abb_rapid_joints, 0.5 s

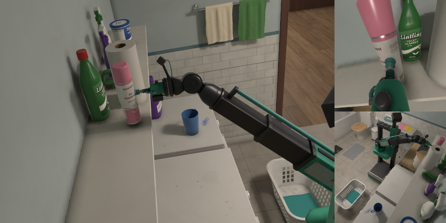R joints -72 129 159 167 28 -42 159, 242 794 1573, -1 100 0, 100 1 0, 0. Torso joints 571. Camera -701 678 2101, 83 2 -55, -8 -99 -15
MoveAbsJ [-72.1,128.5,158.8,167.2,27.9,-42.0,158.7], vmax, fine, tool0;
g_MoveTo 0.0;
Set_torso [570.9];

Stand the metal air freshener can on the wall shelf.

MoveAbsJ [-72.3,127.4,153.5,161.8,28.3,-40.9,158.0], vmax, fine, tool0;
